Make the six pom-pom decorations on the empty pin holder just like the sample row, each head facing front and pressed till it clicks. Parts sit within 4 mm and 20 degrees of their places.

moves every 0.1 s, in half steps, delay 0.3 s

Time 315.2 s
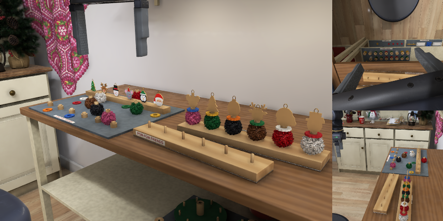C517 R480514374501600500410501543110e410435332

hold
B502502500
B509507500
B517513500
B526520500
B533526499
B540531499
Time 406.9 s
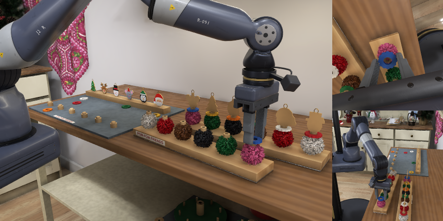C517 R552567404500600500429500430038e474477412

hold
hold
R498500501500500500511
hold
hold
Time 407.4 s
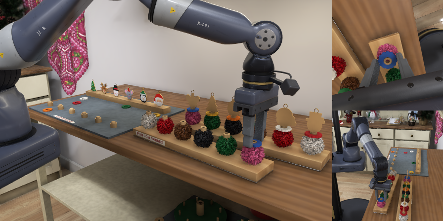C517 R552569404500600500429500430038e475478412

hold
hold
hold
R498478501
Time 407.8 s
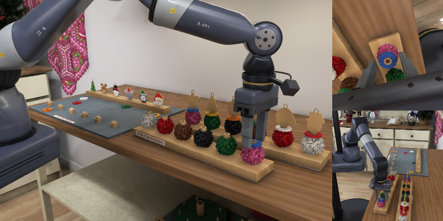C517 R552569404499600500429500430049e475478412

R494460506
R482450528499508498500
R469452553500518500500
R459458573500524500500
R451466583500528500500
R446470591500528500500
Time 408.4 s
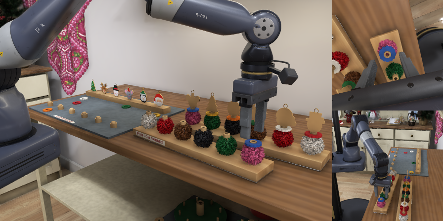C517 R551563406500600500427500431049e472474414

R446470594500528500500
R448472593500528500500
R446474591500528500500
R446480591501528502500
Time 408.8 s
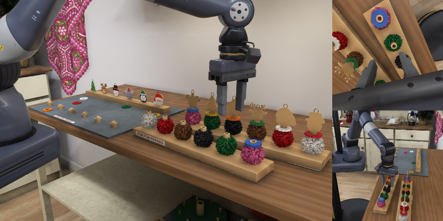C517 R541555424500600500415500447049e464463422

R446486594501528502500
R446492594500528500500
R446494594500528500500
R446498594501528502500
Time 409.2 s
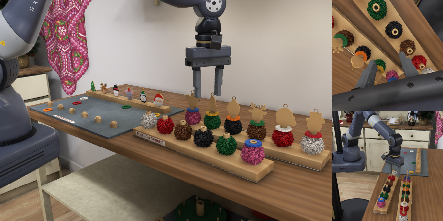C517 R531550442501600500407501464049e454455431

R447500595501528502500
R448502593500528500500
R446506594500528500500
R446516591500528500500
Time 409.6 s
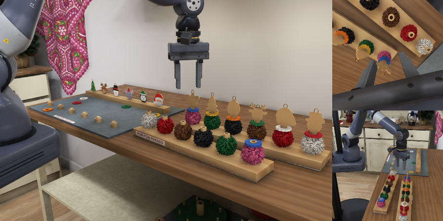C517 R517549465500600500401500487049e447451439

R450524589500528500500
R453526582500526500500
R457528575501524502500
R461528565501522502500
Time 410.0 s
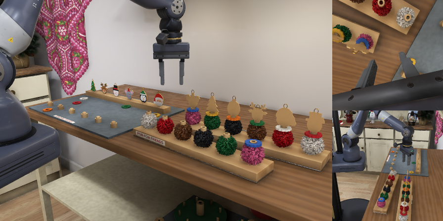C517 R506551485500600500400500508049e443451448

R467526556502518499500
R474522545502514499500
R479516535500512500500
R483512525
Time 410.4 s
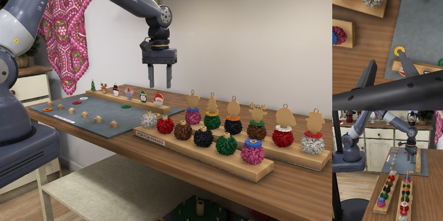C517 R497556500500600500403500524049e441454457

R487508517
R495504508
hold
hold
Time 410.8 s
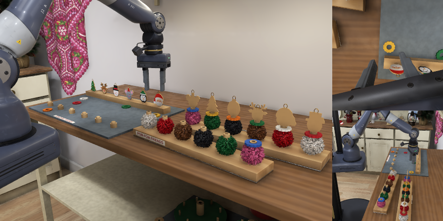C517 R491561511500600499406500535049e441456462

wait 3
R500500496
hold
R501498497
hold
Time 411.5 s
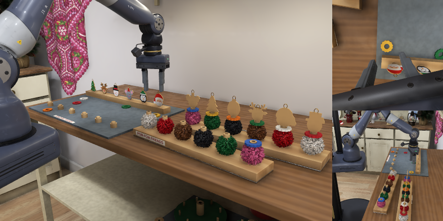C517 R491562512500600500406500534049e441457463

hold
R499516498500510500500
R502532499500520500500
R502544499500526500500
R502548499502530499500
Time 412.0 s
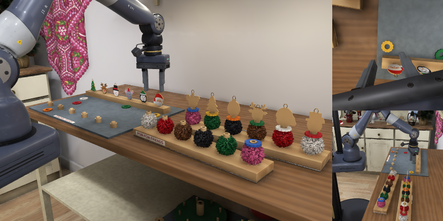C517 R491562512500600500406500535049e441457463

R501552497500530500500
R501550497500528500500
R499548498500518500500
R499544498500508500500
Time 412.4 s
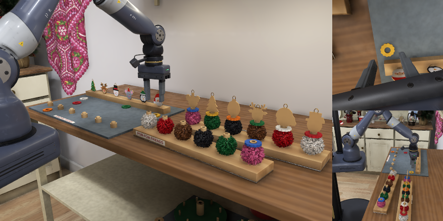C517 R491572512500600500416500554049e444461465

R499536498
R499526498
R499512498
hold
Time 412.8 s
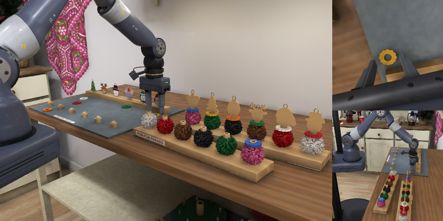C517 R492583512500600500422500563049e448466469

hold
R499498498502500499485
hold
R499498498500500500500
hold
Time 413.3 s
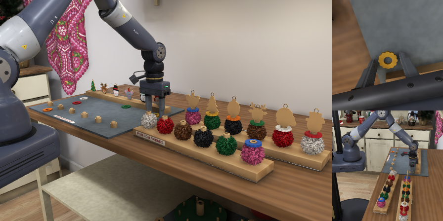C517 R492586512500600500422500563049e449468470

hold
hold
R499480498500500500495
R500456500
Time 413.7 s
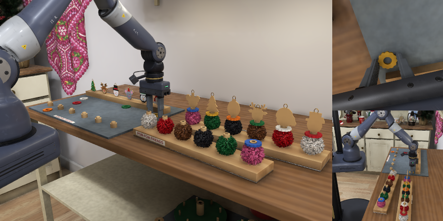C517 R491585512500600500422500563038e449468470

R500432500
R499420498
R501416497
R501422494500498500500
R510434479500490500500
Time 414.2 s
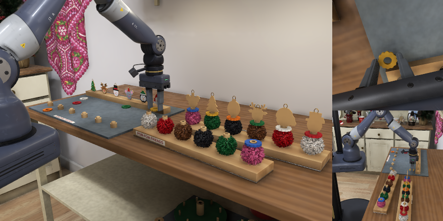C517 R492577512500600500422500563038e446463467

R519444459500480500500
R530458438500472500500
R535466425500468500500
R538474421500466500500
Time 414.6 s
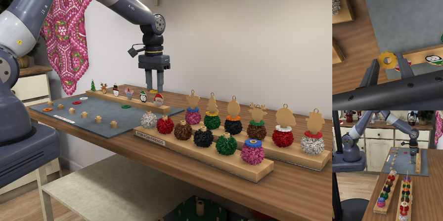C517 R492562511500600500421500562038e441456461

R538476419500464500500
R538480419500464500500
R540482418500464500500
R540486418500464500500
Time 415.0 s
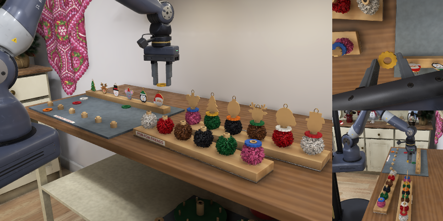C517 R500553495500600501409500540038e441452452

R540490418500466500500
R541496415500464500500
R539502416499464498500
R540508418499464498500
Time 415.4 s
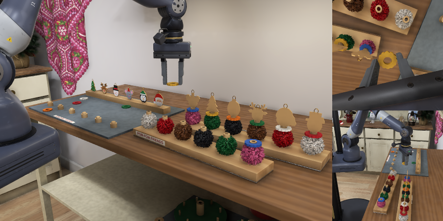C517 R509549477500600501401500514038e443450444

R540512418500464500500
R538518419500464500500
R537524420499464498500
R536528423499464498500
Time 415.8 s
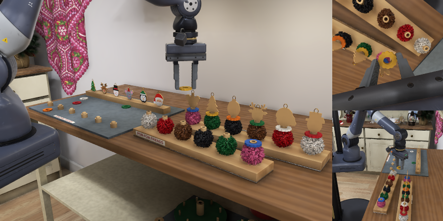C517 R518550459500600501401500487038e448451436

R536530423500466500500
R539530423500466500500
R535530425500466500500
R531528433501468497500
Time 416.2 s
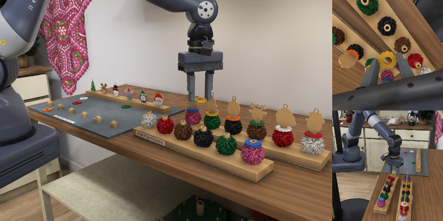C517 R526555442500600500408500461038e454455430

R528524440501472497500
R523520450500478500500
R519518462500482500500
R513514473
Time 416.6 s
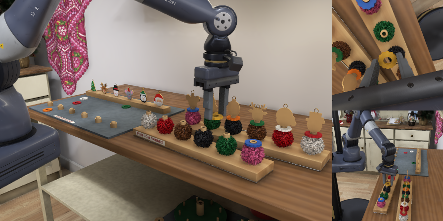C517 R534561428499600500419500442038e462461423

R507510481
R501504490
hold
hold
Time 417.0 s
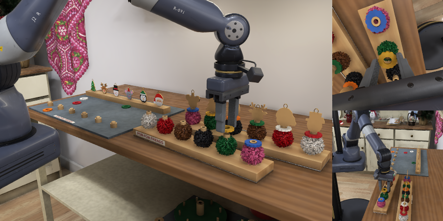C517 R539565417500600501429500430038e466466419

hold
hold
hold
R499500503
R498500504
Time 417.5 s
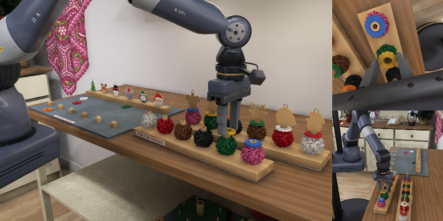C517 R540566416500600501429500430038e467466418

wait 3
R498500504
R496504505
R496508505
R498508501
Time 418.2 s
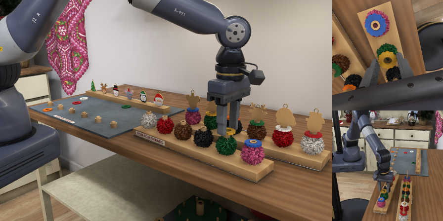C517 R540566416500600501429500430038e467466418

R498508501
R497508499
R497506499
hold
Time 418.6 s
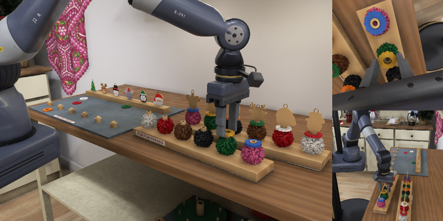C517 R539568417500600501429500430038e467467419

hold
hold
R498498501500500500511
hold
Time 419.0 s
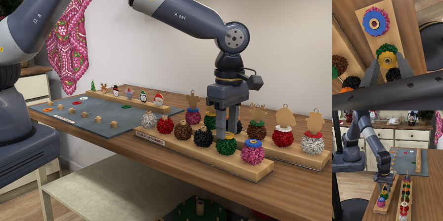C517 R539569417500600501429500430038e467467418

hold
hold
hold
hold
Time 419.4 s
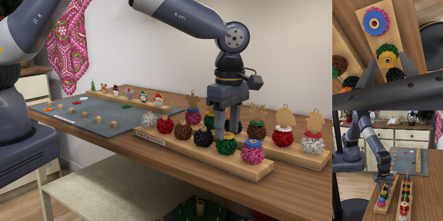C517 R539569417500600501429500430049e467467418

R497482502
R492464505
R474460519499498498500
R455470533
R433482552500498500500
R419494563
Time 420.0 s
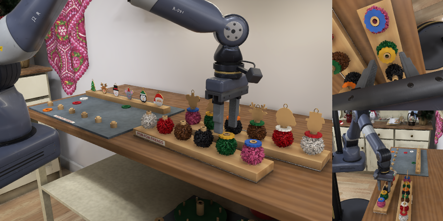C517 R538564418500600501429500430049e466465419

R411500569500496500500
R411502569
R413502568501498502500
R413504568501498502500
